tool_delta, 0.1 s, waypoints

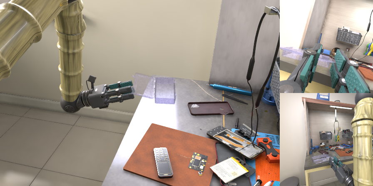R -41 524 860, 96 -27 -6, -6 0 -100, 29. Camera 563, 0 53 85, 100 0 0

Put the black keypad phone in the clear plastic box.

R500501490500499500500
